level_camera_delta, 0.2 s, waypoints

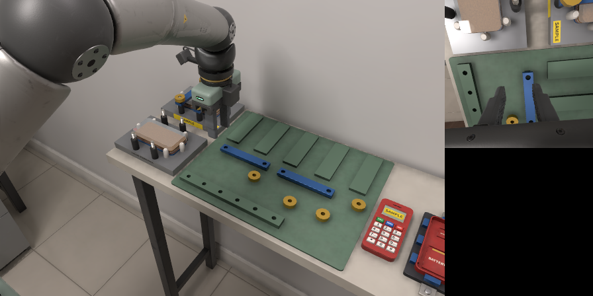R -25 500 641, 0 100 0, 57 0 82, 36. Base. Camera 1439, -2 66 75, 100 4 0

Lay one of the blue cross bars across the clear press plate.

R542521487500500499500 B500500500
